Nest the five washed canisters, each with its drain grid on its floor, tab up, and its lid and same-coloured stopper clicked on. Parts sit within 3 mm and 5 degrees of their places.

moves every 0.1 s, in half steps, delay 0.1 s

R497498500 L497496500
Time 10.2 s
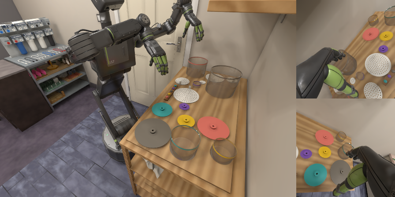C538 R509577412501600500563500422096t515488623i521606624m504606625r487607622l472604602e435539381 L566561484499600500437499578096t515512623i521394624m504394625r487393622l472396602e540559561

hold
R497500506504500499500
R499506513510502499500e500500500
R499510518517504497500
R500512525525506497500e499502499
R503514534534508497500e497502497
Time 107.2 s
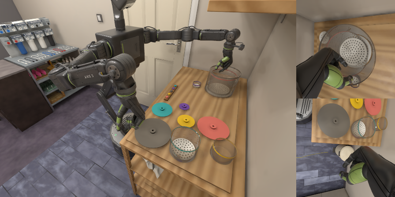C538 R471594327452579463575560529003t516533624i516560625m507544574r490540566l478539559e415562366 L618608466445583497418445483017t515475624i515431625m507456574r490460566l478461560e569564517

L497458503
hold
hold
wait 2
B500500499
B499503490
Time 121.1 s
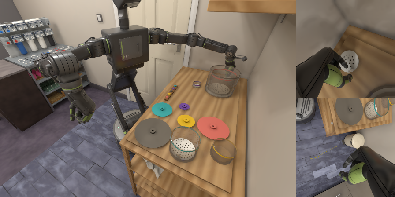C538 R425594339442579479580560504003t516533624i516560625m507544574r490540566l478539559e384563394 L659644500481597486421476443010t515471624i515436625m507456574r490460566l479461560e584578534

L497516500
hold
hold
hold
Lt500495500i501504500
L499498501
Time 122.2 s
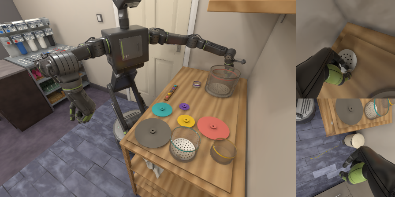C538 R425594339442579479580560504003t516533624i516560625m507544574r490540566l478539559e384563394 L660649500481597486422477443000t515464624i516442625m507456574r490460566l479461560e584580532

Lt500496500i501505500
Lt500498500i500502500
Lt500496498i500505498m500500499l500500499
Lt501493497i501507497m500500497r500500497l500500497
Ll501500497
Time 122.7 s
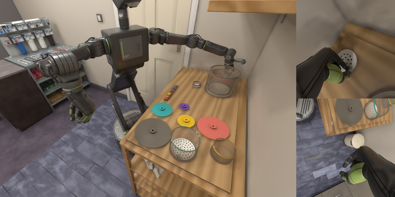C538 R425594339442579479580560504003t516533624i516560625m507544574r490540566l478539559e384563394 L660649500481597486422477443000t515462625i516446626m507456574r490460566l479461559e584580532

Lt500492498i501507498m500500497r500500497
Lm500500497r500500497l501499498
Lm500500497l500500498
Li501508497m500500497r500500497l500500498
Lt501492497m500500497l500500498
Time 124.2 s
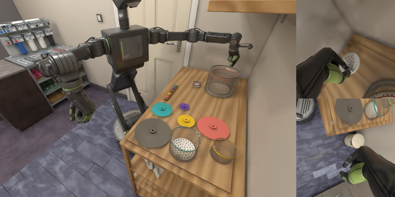C538 R425594339442579479580560504003t516533624i516560625m507544574r490540566l478539559e384562394 L658620498481597486421477443000t515460624i516447626m507455564r490458557l478459552e585570536

L475424460497514503500e501474482
L472428452497522506500
L468436445496528507500
L465442439496530507500
L462450436497532508500
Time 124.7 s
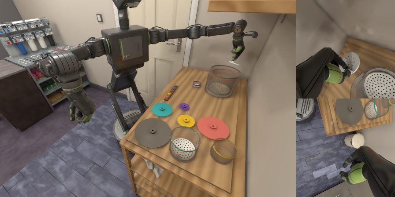C538 R425594339442579479580560504003t516533624i516560625m507544574r490540566l478539559e384563394 L652600486475596487415472456000t515460624i516447626m507455564r490458557l478459552e585563531

L462454433496534510500
L462458433496532510500
L461460432497530508500
L463464438497524506500
L472470452499516504500
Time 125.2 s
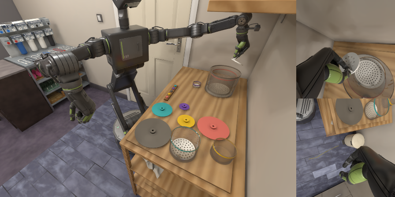C538 R425594339442579479580560504003t516533624i516560625m507544574r490540566l478539559e384563394 L641588468464593493408464483000t515460624i516447626m507455564r490458557l478459552e585559520

L480480472500508503500
L489490489
hold
hold
hold
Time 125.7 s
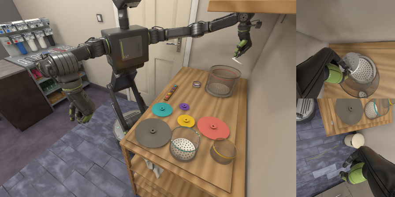C538 R425594339442579479580560504003t516533624i516560625m507544574r490540566l478539559e384563394 L637584461462592496408462490000t515460624i516447626m507455564r490458557l478459552e584556515

hold
hold
L500500503
hold
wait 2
B502497495
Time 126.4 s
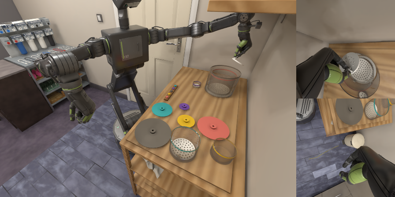C538 R425594339442579479580560504003t516533624i516560625m507544574r490540566l478539559e384563394 L637585461462592496408462490000t515460624i516447626m507455564r490458557l478459552e584556515

B507488482
B513476463
B517466448
Lt502494498 B520461441
B520462443
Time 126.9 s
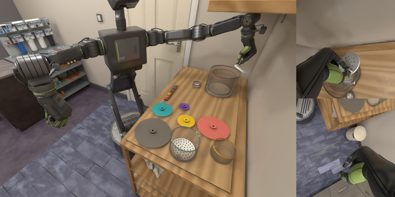C538 R399594333440579486580560495003t516533624i516560625m507544574r490540566l478539559e369563392 L625585429462592500408462501000t515460624i516447626m507455564r490458557l478459552e579556493

B516469454
B510480470
B505492486
B507494486
B516487471
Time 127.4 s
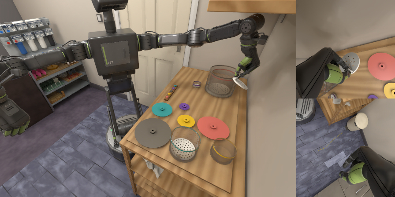C538 R370594330439579494579559485003t516533624i516560625m507544574r490540566l478539559e344562393 L606584397463593505408462513000t515460624i516447626m507455564r490458557l478459552e568557463

B527478452
B533472442
B534470441
B529474450
B520483465
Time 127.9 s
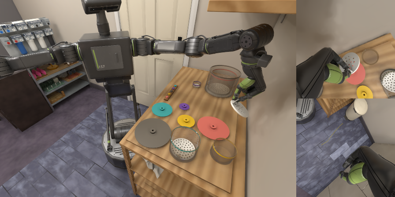C538 R335595325439579506575560471003t516533624i516560625m507544574r490540566l478539559e324563394 L579585348464592513412462529000t515460624i516447626m507455564r490458557l478459552e555556425

B508493484
hold
hold
hold
hold
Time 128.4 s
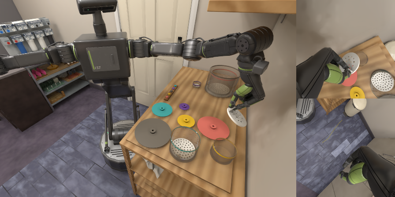C538 R329592329439579507573560467003t516533624i516560625m507544574r490540566l478539559e315562396 L574584342464592513414462533000t515460624i516447626m507455564r490458557l478459552e550557413

hold
L494496500
hold
hold
hold
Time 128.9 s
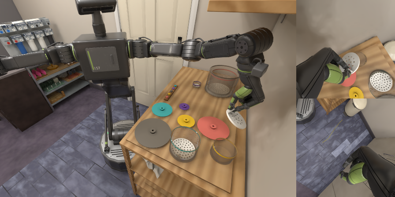C538 R327594328439579508573560467003t516533624i516560625m507544574r490540566l478539559e316563395 L572585340464592513414462533000t515460624i516447626m507455564r490458557l478459552e549557412

L499516501
L497536500
L499556501
L501570504
L501578504
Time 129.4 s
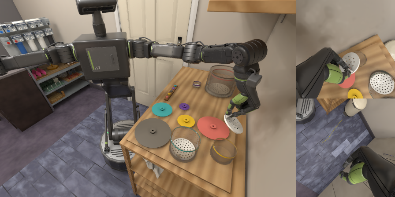C538 R327594328439579508573560467003t516533624i516560625m507544574r490540566l478539559e316563395 L572594340464592514414462533000t515460624i516447626m507455564r490458557l478459552e551560413

L503578503499500499500
L501576501
L499574501
L500562503
L500544503
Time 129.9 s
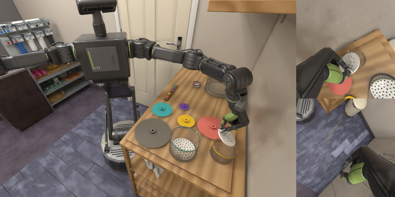C538 R327594328439579508573560467003t516533624i516560625m507544574r490540566l478539559e316563395 L573615340465593513414462533000t515460624i516447626m507455564r490458557l478459552e553570417

L499522501
hold
hold
hold
hold
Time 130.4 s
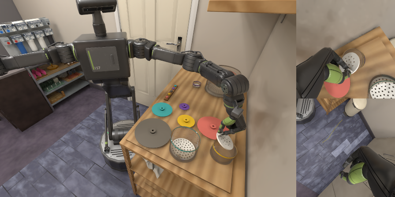C538 R327594328439579508573560467003t516533624i516560625m507544574r490540566l478539559e316563395 L573620340465593513414462533000t515460624i516447626m507455564r490458557l478459552e554573418

hold
L499496501
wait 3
L501506496
L504518490
L507534490501500499500e489504483
L509544494
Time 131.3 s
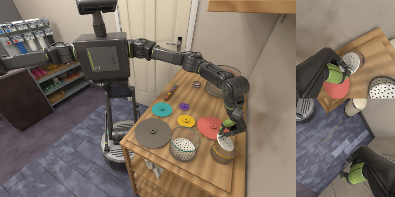C538 R327594328439579508573560467003t516533624i516560625m507544574r490540566l478539559e316563395 L573622339465593513414462533000t515460624i516447626m507455564r490458557l478459552e552574416

L506550497
L504556501
L504548501
L501538501
L494526503
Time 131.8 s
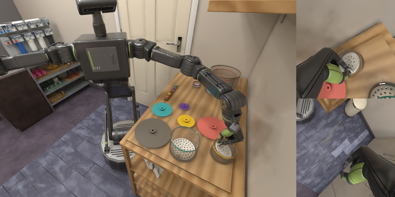C538 R327594328439579508573560467003t516533624i516560625m507544574r490540566l478539559e316563395 L575635338465593514413462533000t515460624i516447626m507455564r490458557l478459552e551578414

L490518504
hold
L497500503
hold
hold
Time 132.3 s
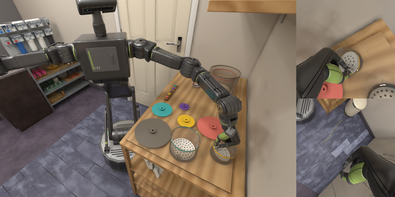C538 R327594328439579508573560467003t516533624i516560625m507544574r490540566l478539559e316563395 L574640338465593514413463533000t515460624i516447626m507455564r490458557l478459552e551580415

Lt501497500i501504499
Lt500499500i500499500
Lt500502500i500498500
Lt500504500i499496500
Lt500505500i499496500
Lt500504500
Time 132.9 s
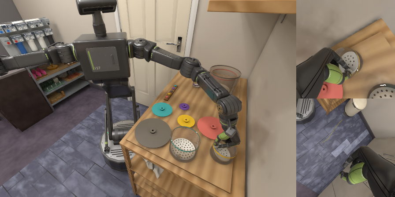C538 R327594328439579508573560467003t516533624i516560625m507544574r490540566l478539559e316563395 L574640338465593514413463533000t515463624i516444626m507455564r490458557l478459552e551580415

Lt500503500
hold
hold
hold
L500494503
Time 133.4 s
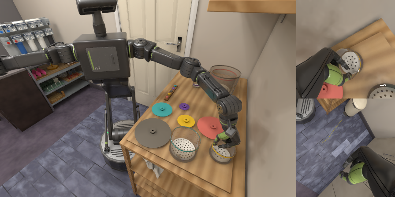C538 R327594328439579508573560467003t516533624i516560625m507544574r490540566l478539559e316563395 L574640338465593514413463533003t515466624i516441626m507455564r490458557l478459552e551580415

L501490501
L506484500t500499500i500499500m500500502r500500502l500500502
L507478499t500499500m500501505r500500503l500502503
L507470499t500501500m500500504r500500504l500501502
L506468500t500501500i500499500m500501506r500502506l501502503
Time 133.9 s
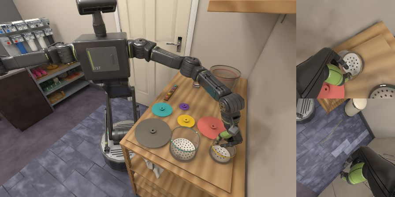C538 R327594328439579508573560467003t516533624i516560625m507544574r490540566l478539559e316563395 L575637337465593514413463533002t515466624i516440626m507456567r490458560l478460555e550579414

L504472499m500501505r500502504l501501503
L501486501r500502503l501501503
Lm499500502r500500502l500500502
Ll500500502
Lm500500501r500500501
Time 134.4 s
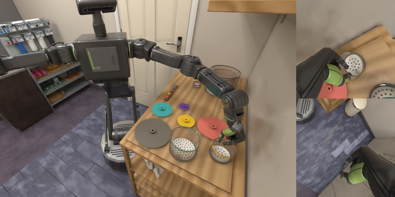C538 R327594328439579508573560467003t516533624i516560625m507544574r490540566l478539559e316563395 L576633337465593514413463533003t515467624i516440626m506457573r490460565l479461559e550577413

Rt499499500i499503501
Rt499489502i498514503
Rt499473502i498530502
Rt500462499i500538498
Rt501466497i501531496
hold
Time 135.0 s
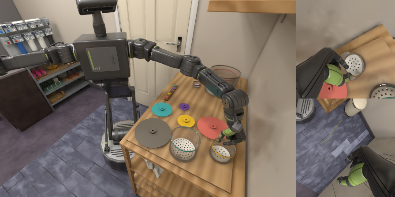C538 R327594328439579508573560467042t514509627i514589628m507544574r490540566l478539559e316563395 L576633337465593514413463533003t515467624i516440626m507457574r490460566l479461560e550577413

Rt500491498
hold
hold
L486472500499508499500
L472446497499520496500
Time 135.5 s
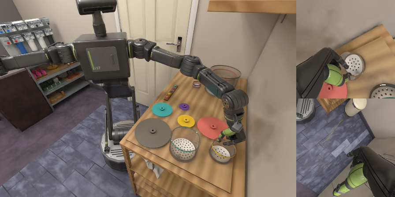C538 R327594328439579508573560467071t515488623i515604624m507544574r490540566l478539559e316563395 L576632337465593514413463533003t515467624i516440626m507457574r490460566l479461560e550577413

L448428493496536493500
L425424490494550491500
L417426490494562491500e510474513
L418434488493566493500
L418436488490566493500
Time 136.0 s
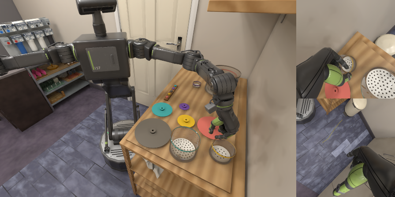C538 R327594328439579508573560467071t515488623i515604624m507544574r490540566l478539559e316563395 L560614335480596522433471568003t515467624i516440626m507457574r490460566l479461560e553572418

L417436490489566494500
L415436491490564496500
L415436491489560497500
L425444493492546497500
L442454493494530500500
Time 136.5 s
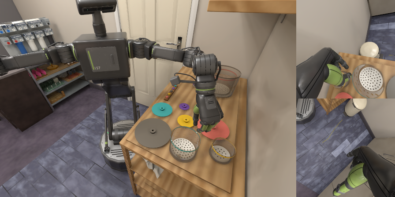C538 R327594328439579508573560467071t515488623i515604624m507544574r490540566l478539559e316563395 L538598331497598518481481596003t515467624i516440626m507457574r490460566l479461560e554568418

L466474497499514501500
L489490500
hold
L503498503499500501500
hold
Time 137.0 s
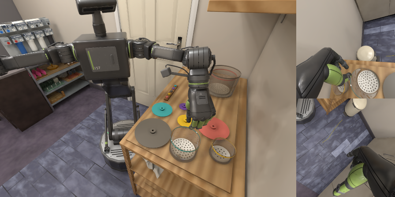C538 R327594328439579508573560467071t515488623i515604624m507544574r490540566l478539559e316563395 L532594330499598518491482598003t515467624i516440626m507457574r490460566l479461560e552567415

hold
hold
B500500503
B500500509
B500500517
B500500524
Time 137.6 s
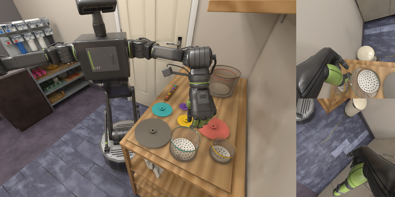C538 R329594327439579507574560468071t515488623i515604624m507544574r490540566l478539559e316563394 L534594332498599517490483598003t515467624i516440626m507457574r490460566l479461560e553567417

B500500531
B500500537
B500500543
B500500549
B500500555
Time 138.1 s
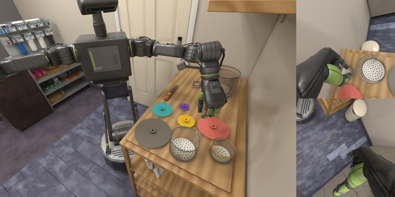C538 R346594316439579500577560477071t515488623i515604624m507544574r490540566l478539559e326563381 L549594345496598517478483596003t515467624i516440626m507457574r490460566l479461560e557567432

B500500560
B500500564
B500500569
B500500573
B500500577
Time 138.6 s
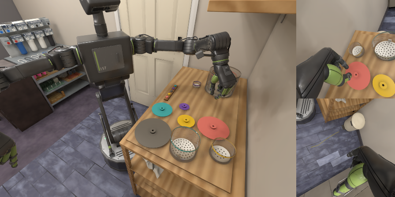C538 R381594300440579486580560495071t515488623i515604624m507544574r490540566l478539559e347563359 L572594375492599515457483588003t515467624i516440626m507457574r490460566l479461560e561567462

L499498501 B500500579
B500500582
B500500583
B501500585
B501500586
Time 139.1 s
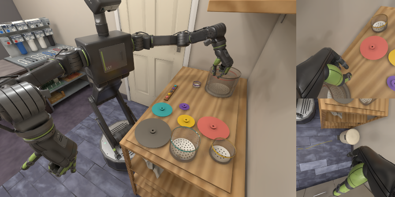C538 R431594293447579469578560519071t515488623i515604624m507544574r490540566l478539559e381563340 L591594421488599512432483572003t515467624i516440626m507457574r490460566l479461560e555567500

B500500586
B500500585
B500500585
B500501583
B500501581
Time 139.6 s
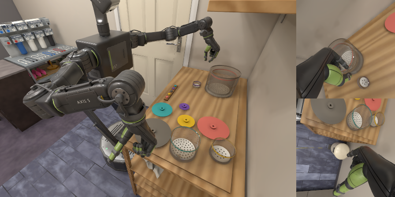C538 R485594303460579454568560543071t515488623i515604624m507544574r490540566l478539559e422563330 L596594474485599508413483547003t515467624i516440626m507457574r490460566l479461560e537567538

B500500577
B500500575
B500500570
B500500567
B500500562
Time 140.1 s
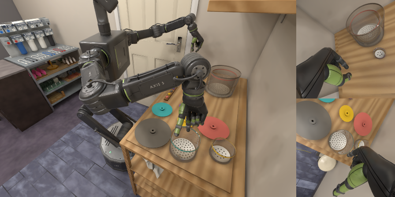C538 R528594325474579444553560560071t515488623i515604624m507544574r490540566l478539559e460563334 L586594521483599503404483520003t515467624i516440626m507457574r490460566l479461560e511567566

B500500557
B500500551
B500500546
B500500539
B500500533
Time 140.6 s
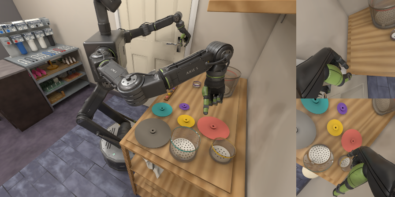C538 R554594348486579440539560570071t515488623i515604624m507544574r490540566l478539559e486563343 L571594552483599500401483500003t515467624i516440626m507457574r490460566l479461560e488567580

B500500526
B500500520
B500500513
hold
hold
